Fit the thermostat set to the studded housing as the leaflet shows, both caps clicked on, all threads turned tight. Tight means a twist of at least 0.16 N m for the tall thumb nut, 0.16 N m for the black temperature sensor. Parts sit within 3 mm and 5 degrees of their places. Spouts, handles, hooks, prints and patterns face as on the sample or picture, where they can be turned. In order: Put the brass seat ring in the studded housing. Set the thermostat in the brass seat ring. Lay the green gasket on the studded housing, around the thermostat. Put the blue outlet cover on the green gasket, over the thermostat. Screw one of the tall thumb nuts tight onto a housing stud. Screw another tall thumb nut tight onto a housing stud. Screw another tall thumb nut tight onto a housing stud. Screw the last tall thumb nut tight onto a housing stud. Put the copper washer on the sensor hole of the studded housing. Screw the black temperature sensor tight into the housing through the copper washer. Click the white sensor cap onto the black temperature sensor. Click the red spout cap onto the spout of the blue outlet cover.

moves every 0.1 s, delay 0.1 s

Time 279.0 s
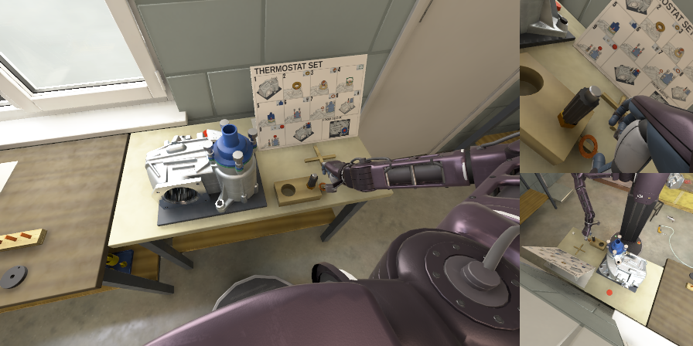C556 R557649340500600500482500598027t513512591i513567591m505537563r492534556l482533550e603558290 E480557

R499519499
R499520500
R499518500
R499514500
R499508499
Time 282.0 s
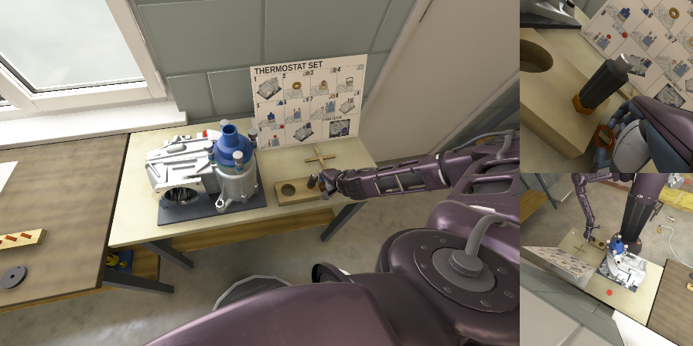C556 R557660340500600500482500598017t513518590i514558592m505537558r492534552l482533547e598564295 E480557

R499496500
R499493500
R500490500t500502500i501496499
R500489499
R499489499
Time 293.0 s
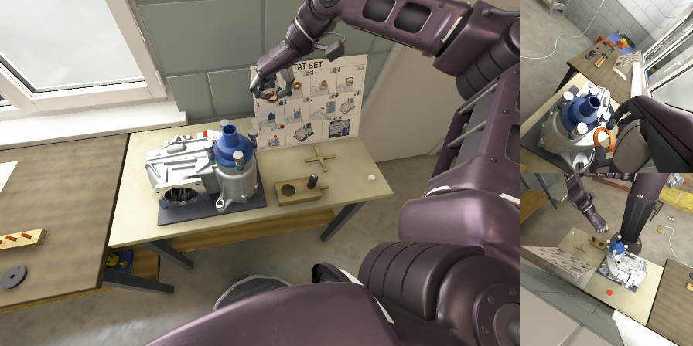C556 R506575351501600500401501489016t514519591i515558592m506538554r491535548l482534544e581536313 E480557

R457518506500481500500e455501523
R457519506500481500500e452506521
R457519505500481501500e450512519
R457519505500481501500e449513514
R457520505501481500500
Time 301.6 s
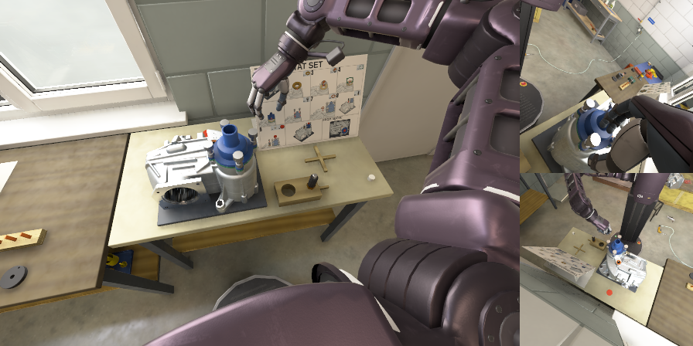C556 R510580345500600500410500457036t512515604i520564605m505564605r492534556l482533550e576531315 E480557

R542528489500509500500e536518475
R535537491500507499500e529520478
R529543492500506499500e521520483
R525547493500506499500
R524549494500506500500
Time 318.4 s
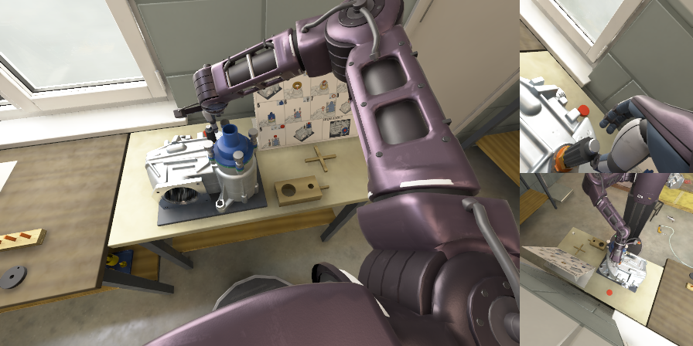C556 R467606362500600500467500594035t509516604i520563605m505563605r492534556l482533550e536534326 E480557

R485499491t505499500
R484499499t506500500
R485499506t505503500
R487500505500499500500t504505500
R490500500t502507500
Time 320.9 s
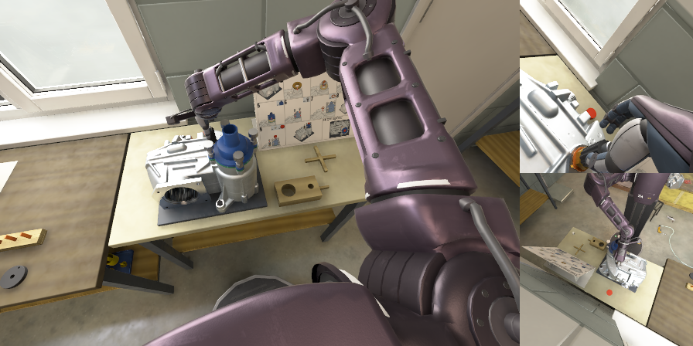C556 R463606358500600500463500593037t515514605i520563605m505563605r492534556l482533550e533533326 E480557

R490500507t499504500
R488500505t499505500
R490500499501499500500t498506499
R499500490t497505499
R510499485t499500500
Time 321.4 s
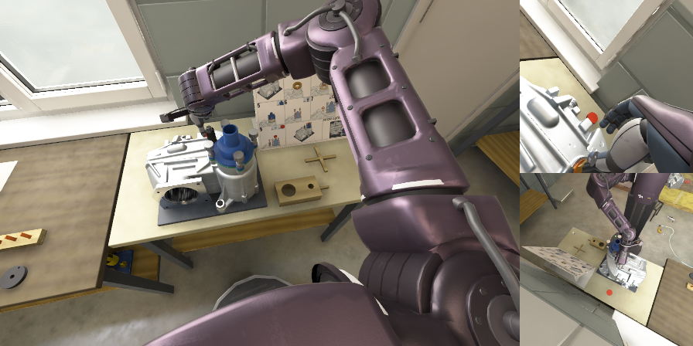C556 R459606359500600500461500592033t513517604i520563605m505563605r492534556l482533550e530535326 E480557

R523499495t499498500
R530499508500499500500t500497500e527496500
R520500519
R503499520
R492500510
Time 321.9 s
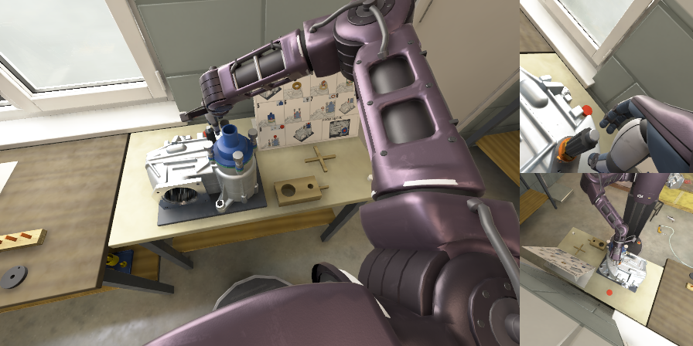C556 R469606362500600500461500592035t513515604i520563605m505563605r492534556l482533550e538533326 E480557

R490499497500499500500
R495499488
R496499484500499500500
R492499485t505499501
R486499490
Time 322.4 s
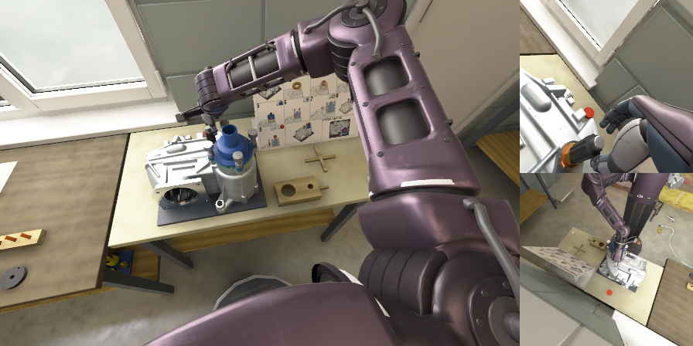C556 R466606360500600500459500591035t509515604i520563605m505563605r492534556l482533550e537534326 E480557

R483500498500499500500t507500501
R483500503
R485500503t510506500e487500499
R487500498t512512500
R495499491501499500500t511516499
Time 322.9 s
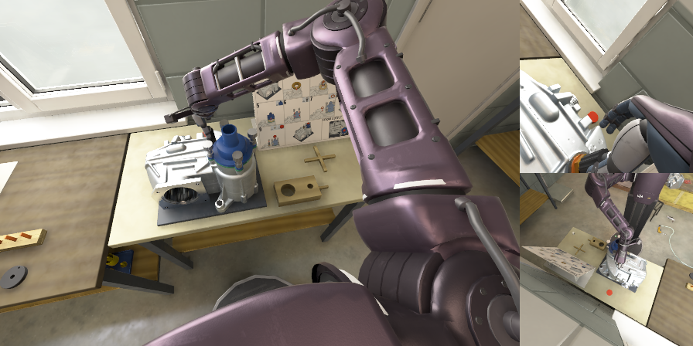C556 R460606360500600500458500591043t512507605i520563605m505563605r492534556l482533550e531535327 E480557

R509500486t501506499
R525499496t496500500
R531499509t495497500
R519499519500499500500e515499500
R502500521t497499500
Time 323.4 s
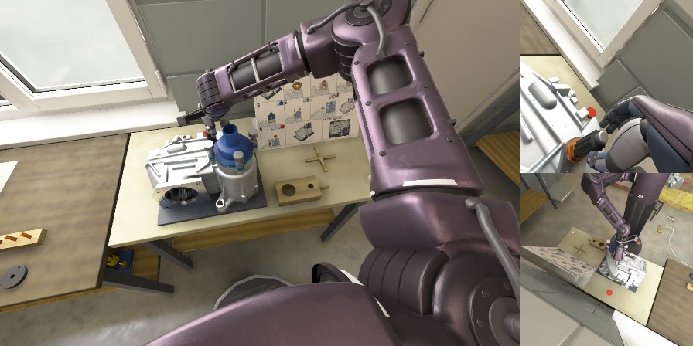C556 R468606360500600501458499591035t514516604i520563605m505563605r492534556l482533550e538534327 E480557

R491500510500499500500t499499500
R491500496
R495498488500499500500
R497498484
R492499484t504498501
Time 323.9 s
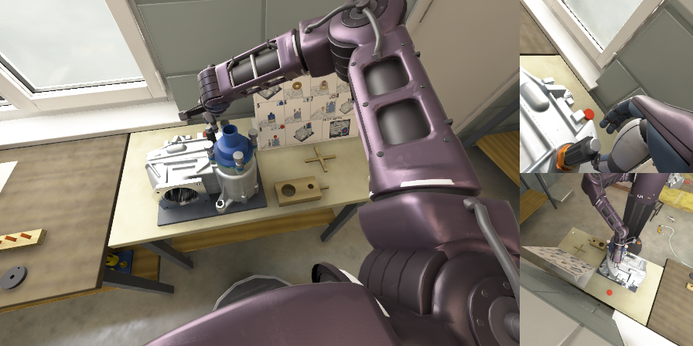C556 R466606361500600500456500590032t509518604i520563605m505563605r492534556l482533550e537534326 E480557

R486499487t506495501
R483499495500499500500t509496501
R481499501t514496502
R482499499t518499502
R483499493t522505502
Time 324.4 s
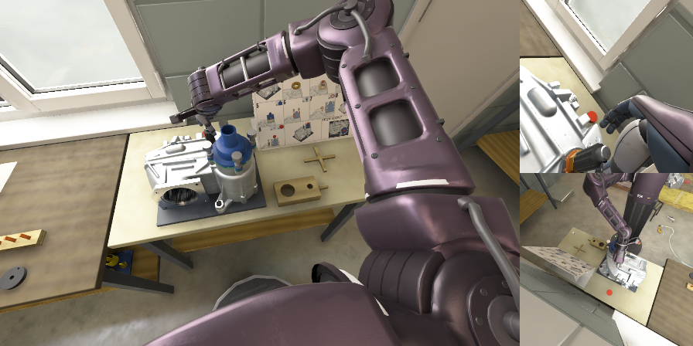C556 R462606360501600500455500589044t498507603i520563605m505563605r492534556l482533550e532534326 E480557

R491499486500500501500t526511502e497496499
R502499483t529515501
R519500496500500500500t512511499
R531499512t494502500
R522499521500499500500t489498500
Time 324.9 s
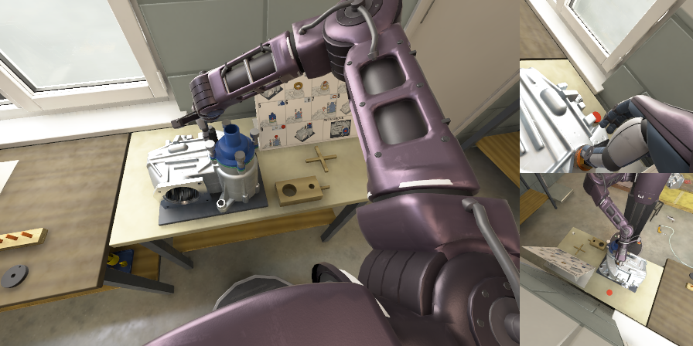C556 R465606358500600500454500589033t524518604i520563605m505563605r492534556l482533550e536533327 E480557

R503499521t489498500
R491500509t493500500e490500500
R490500496t498500500
R495499487500499500500
R497499484500499500500
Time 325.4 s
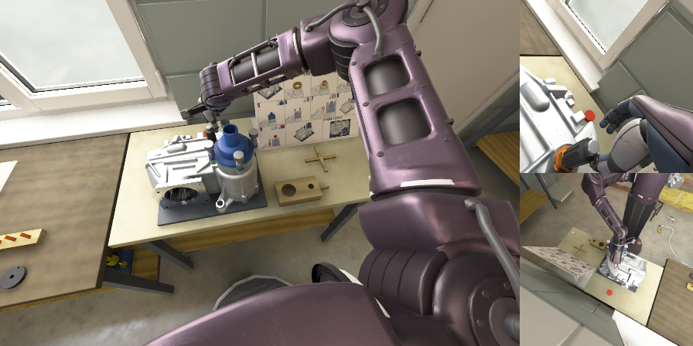C556 R467606363500600500453500588034t509516604i520563605m505563605r492534556l482533550e538534326 E480557

R493499484t505497500
R487499487t506495501
R482499493500499500500t510493501
R481499498t514493502
R481499498t520497502
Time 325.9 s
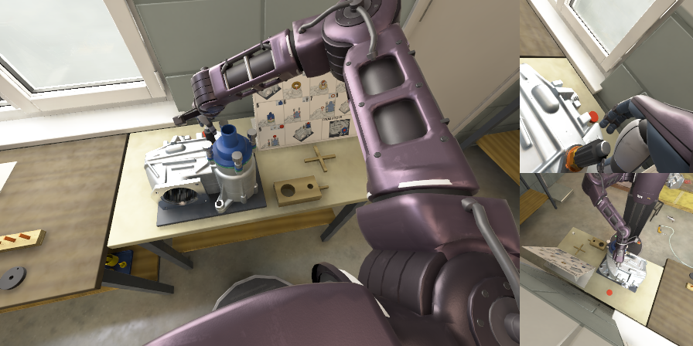C556 R463606359501600501452500588037t499514603i520563605m505563605r492534556l482533550e534533326 E480557

R483499492500499501500t524501502
R491499484t528506502
R499498479t525499503i500496500m500496500e507493499
R507498485t518508502i500495499m500496499r500500499
R516500498500499499500t499523496i499487497m500488497r500500498l501500498
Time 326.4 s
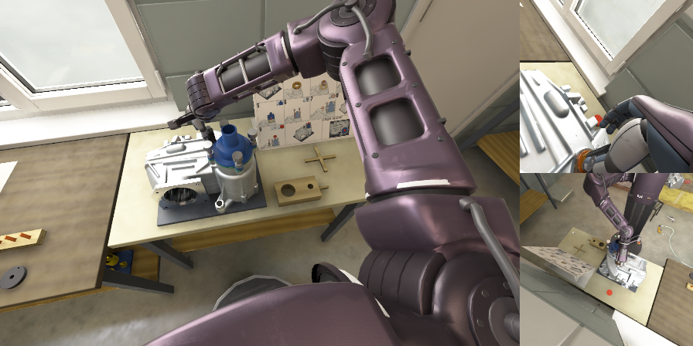C556 R461606356500600501450499587040t518509605i520561605m505562605r492534556l482533550e534533326 E480557

R515501504499492500500t498536489i498482495m499483494r500500497
R507500502499483500500t497503500i500503501m500502501r500500501l500500501
R501499500500473500500e517504500
R501500500500466500500t496499501i501503501m500501501
R501500501500468500500t499517495i499491498m500491497r500500498l500500499
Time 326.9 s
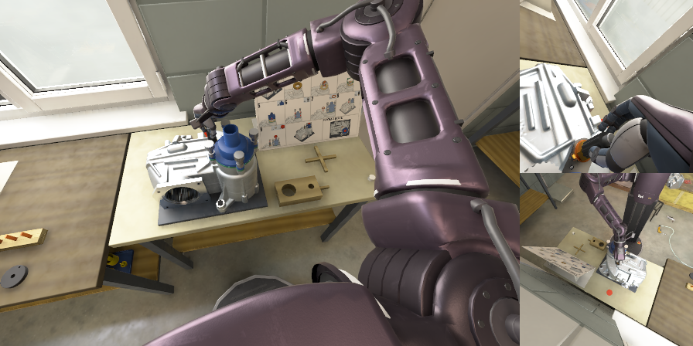C556 R466606356500600500428500570025t515521604i520558605m505559605r492534555l482533550e542533327 E480557

R499499500501476500500t502531488i498483495m499483494l501500498
R498498499501487500500t503533484i498482494m499484493
R499498499500497500500t502533484i498482494m500485494r500500498l501501498
R499499499500510500500t501534483i498482493r500500498l501500498e502505501
R499499498500522500500r500500498e502507501
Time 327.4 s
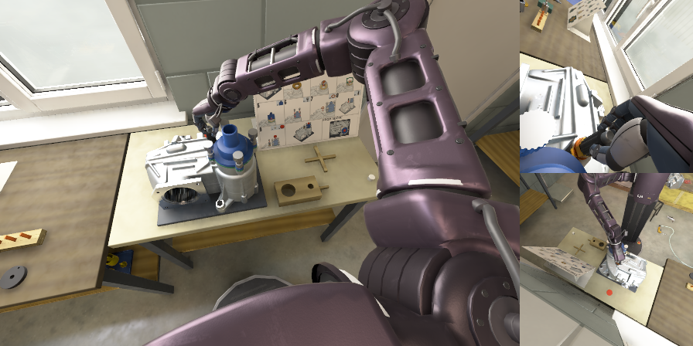C556 R466606357500600500412500548017t516525604i520554605m505553604r492534553l482533547e544535326 E480557

R499499498500537500500r500500498l500500498e498512502
R499499499500548500500
R499499500501555500500t505532484i497484494r500500498l500500498
R499499500501554500500t508525490i497489496m498486494r500500498l500500498e462498500
R501499500501545500500t513522492i497493498m498487495r500500498e461488497
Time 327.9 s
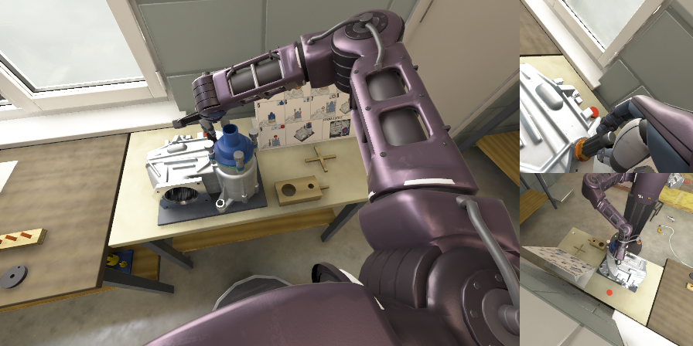C556 R466606356500600500467500595014t503526603i521550604m507555605r492533550l482533545e539539328 E480557

R502498500500533500500t517523492m498486494r500501498l500501499e465481494
R503498500500519499500t520524491i498494498
Rt522522492i498495498
Rt523520493i498496498m498488495r499501499l500501499
Rt522518494i498497498
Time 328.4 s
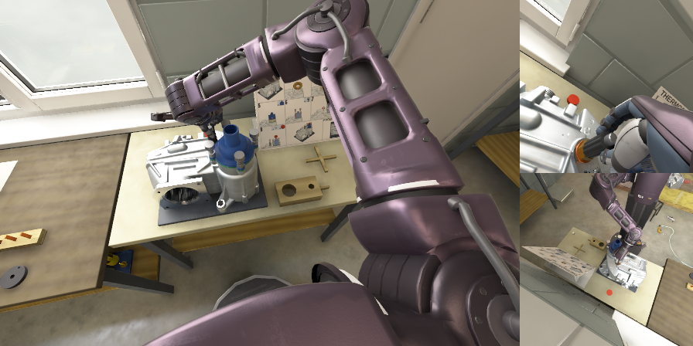C556 R466607356500600501506499600013t501526602i520549604m507555605r492534548l482534543e527534326 E480557

Rt521517495r500501500
Rt511509499i499498500m498493498
Rt499500500i500499500m500499500r500499500l500499501
R503499499499495500500t500498500i500501500m500502500r500499500
R501499499499484500500t499497499i500503499m501505500
R501499499500470500500t503493500i500506500m500507500r500500502l500500501
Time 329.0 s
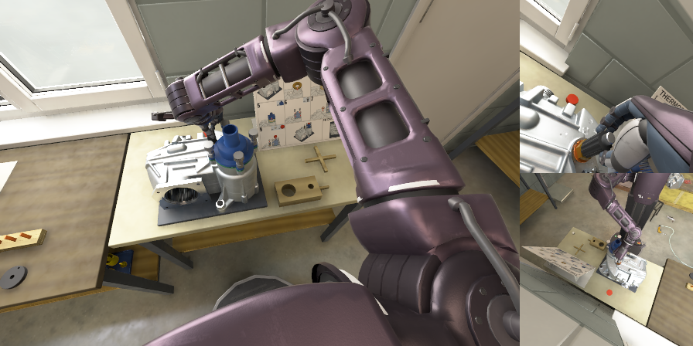C556 R466606356500600500504500600017t501524603i521552605m507556605r492534547l482534543e527534326 E480557

R501500499500457500500t507494501i499507500m499504500r500500503l500500503e531496501
R500500498500450500500t509497502i499506501m499500500r500500506
R499500498499448500500i499503501l501499504
R499500498499452500500t506506501i500497501m499495500r500500505l501499504
R499499499500461501500m499495500e516505500
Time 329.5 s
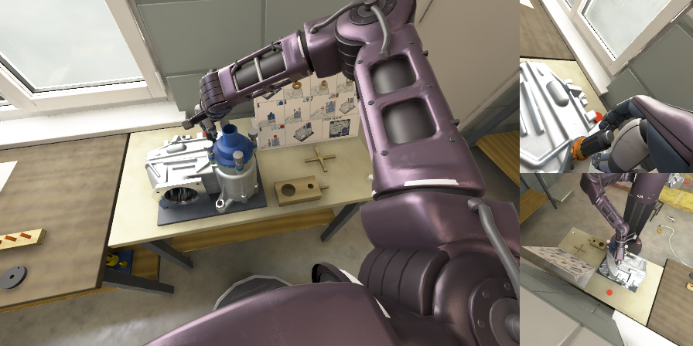C556 R466607356501600500437501578029t509518604i520560605m506560605r492534553l482534547e540533326 E480557

R499498500501473501500t502505500i500494500m500495500
Rt501500500i500494500m500495500l500500501
R499499499500500500500t500504499i499497499m500499499
R499499498500513500500t501519494i498491497m499493497r500500498l500500499
R500500498500526500500t503532486i497486494m499488494l500500498e498500500
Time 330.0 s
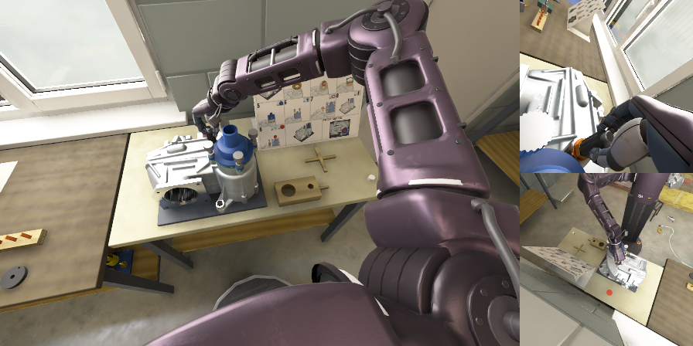C556 R466607357500600500412500548020t513521605i520554606m505554605r492534556l482533550e544535326 E480557

R499499499500541500500t505536482i497482493m499484493r500500497l501500498e493509502
R499499500500551500500m500484492l501500498
R500499501501556500500m500482492r500500498l501500498
R500498501501552500500t514533484r500500498l500500498e463497499
R501498500501543500500t518531486i498488495m497483492r500500498l500500498e463489496
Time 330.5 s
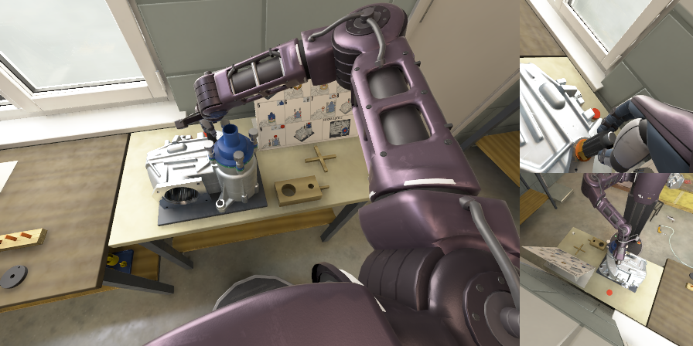C556 R466607356500600500463500593014t502526603i519551605m507555605r492534552l483533547e538538327 E480557

R503498500500529499500t521527489i499492497m496486494r500500498l500500498e470484494
R504498499500516499500t525523492i499497498m497488495r500500498
Rt524517495i499499499m498490496r500500498l500501498
Rt522513498i499501500m498491497r500501498
Rt521510498m498491497
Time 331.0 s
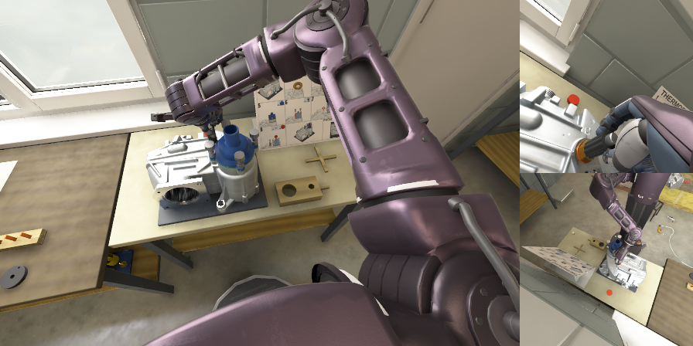C556 R465607356500600501506499600011t498528602i520548604m506556605r492534549l482533544e526534326 E480557

Rt518509499m499493497
Rt507503500i499500500m500497499
R504498500499500500500t500499500i500501500m501500500r500499501
R504498500499492500500t500497500i500503500m500502500
R504498501500480499500t500496500i500505500m500504500
R504499501500465499500t506491501i500509500m499506499r500500502l500500502
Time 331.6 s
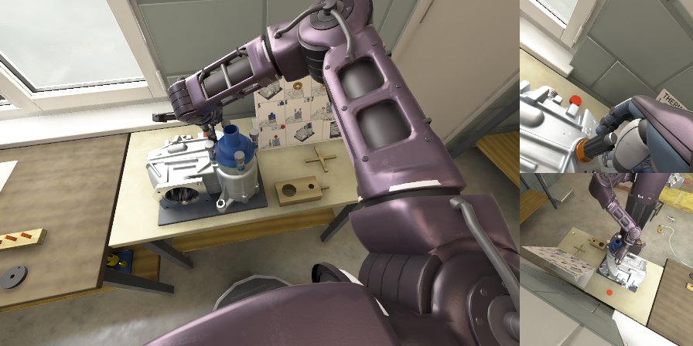C556 R466607356500600500498500600017t498525602i521550604m506558606r492534549l482534543e528534326 E480557

R503500500499452500500t510493502i500510501m499503500r500500502l500499503e535496501
R501500498499448500500t511496502i499508501m499499500r499501504l500499502
R499499498499450500500t508499502i499503501m500497500r500500503l500499504
R499499498500455500500t506506501i499495500m500491500r500500504l500500504
R499499499500462501500i500490500m500495500e514509501
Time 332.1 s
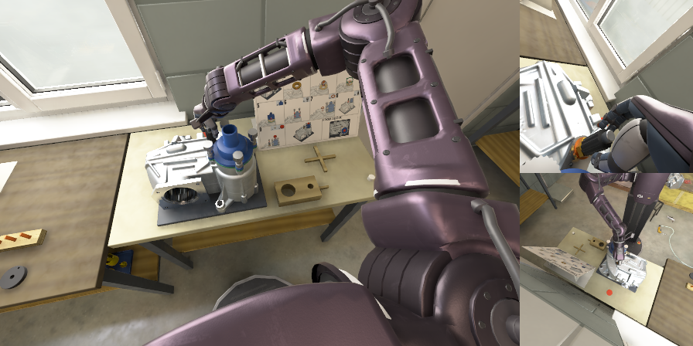C556 R466607356501600500427501568030t510518604i520561605m505560605r492534553l482533547e541533326 E480557

R499499500500473501500t502506500i500495500m500495500
R500499500500486501500t501500500i500495500m500496500
R499499499501500500500t500512497i499495499m500494498
R500500498500514500500t502527489i498488495m499488494r500500498l500500498e500500500
R500500498500527499500t503536482i497484493m499485491l501500498e500505501
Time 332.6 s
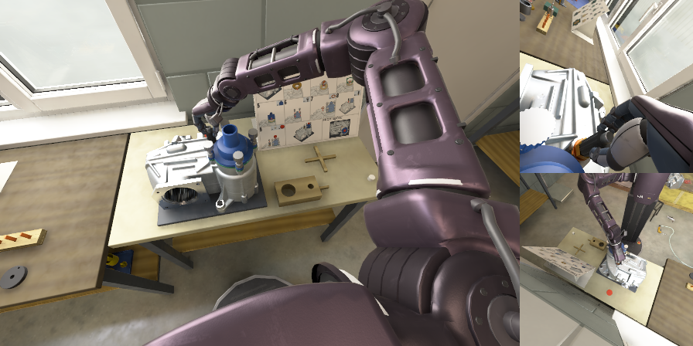C556 R466606357500600500411500545018t513522605i520553605m505553605r492534555l482533550e544536326 E480557

R500500499500541500500t503529488i498488495m500488494r500500497e496510502
R499499500501551500500t505526489m500487494l501500498
R499499501501557500500t509529487i497487495m499484493r500500498
R500498501501555500500t513530486i497487495m498481492r500500498l500500498e463496499
R501498500501545500500t517531485m498481491r500500498l500500498e463491497
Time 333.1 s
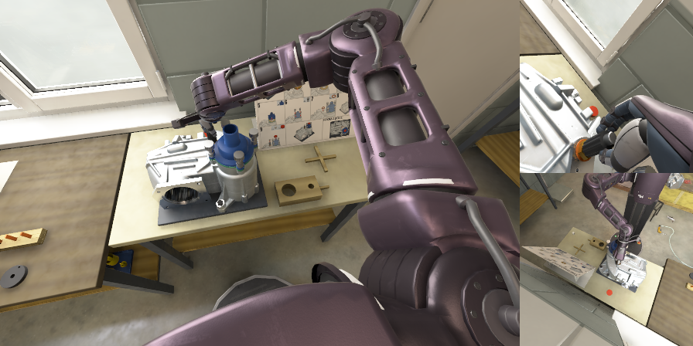C556 R466607356500600500469501595013t501527602i521550604m506555605r492534551l483533547e539539328 E480557

R502498500501532500500t521528487i497491496m499482491r500500498e469486495
R503497500500518500500t524526489i497495498m499485493r500500498l500500498
Rt526523491i498498499m500487495
Rt526519493i498498499m498488495r499501498l500501499
Rt524517495i498499499l500501499
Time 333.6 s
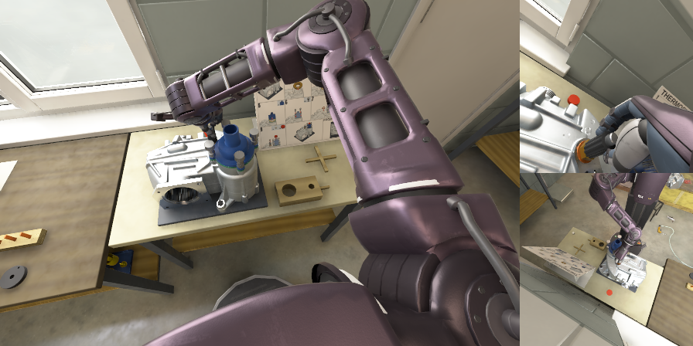C556 R465607356499600500506500600011t498528601i520547603m506556605r492534548l482534544e527535326 E480557

Rt518514496i499499499m499490496
Rt510506500i499499500m499495499
Rt500499500i500501500m499500500r501499501l500499501
Rt500497500i500502500m500502500
Rt500496500i500505500m500504500
R504499500500501499500t506490502i500511501m500507500r500500502l500500501
Rt510491503i500513502r499500504l500500501
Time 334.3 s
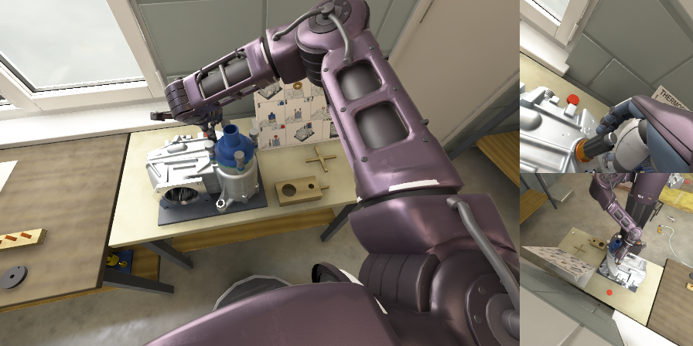C556 R465606356500600501507499600018t497525601i521551604m506560605r492534549l482533544e527535326 E480557

Rt511494502i498512501m499501499l500500503
Rt509498502i499504501m499498500l500500504
Rt506500501i499500500r500500502
R500499499i500498500l500500503
R500494499m500499500r500500502l500500504e501494499
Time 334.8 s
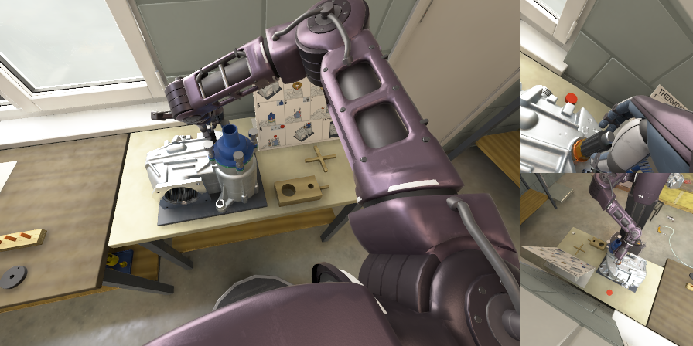C556 R466606357500600500507500600032t511517605i520562605m505562606r492533553l482533548e526535326 E480557

R500488499t501500500e499483496
R503478498500501500500l500500503e502477495
R508468498500502500500t501498500i500502500m500502500r500500501l501500500e508474494
R517459498500504500500l500500499e516466491
R526454497500507500500e520459486
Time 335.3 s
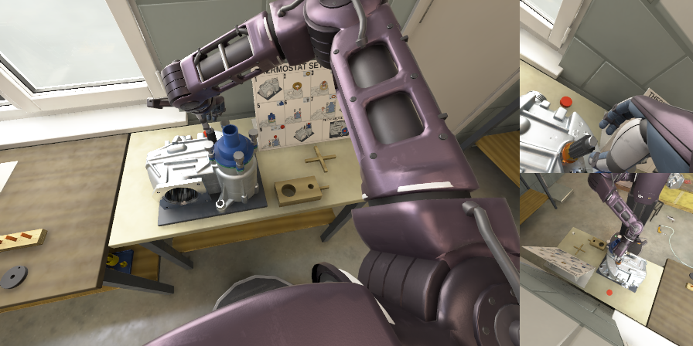C556 R468597356500600500509500600033t512516605i520562605m505562606r492533555l482533552e528527324 E480557

R532453497500509500500l500500499e524459483
R535456497500510500500e526461480
R542467497499511500500e531471483
R549481496499512499500e537483488
R552501496500513499500e537497494
